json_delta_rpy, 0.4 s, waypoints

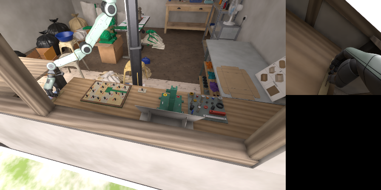R 694 357 34, 0 0 -100, 43 90 0, 20, tips 19 37 148, 31 76 150, 8 76 150, -13 49 80. Base. Camera -7 1377 886, -10 -71 -70, -99 16 -2

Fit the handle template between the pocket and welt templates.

{"arm": {"position": {"x": -0.3, "y": -0.8, "z": -5.9}, "rotation": {"roll": -0.5, "pitch": -0.2, "yaw": 0.0}, "grip": 0.18, "thumb": {"thumb_x": 0.0, "thumb_y": -0.9, "thumb_z": 0.0}, "index": {"index_x": 0.0, "index_y": -0.2, "index_z": 0.0}, "middle": {"middle_x": 0.0, "middle_y": 0.7, "middle_z": 0.2}, "ring": {"ring_x": -0.3, "ring_y": 0.0, "ring_z": 0.2}}}
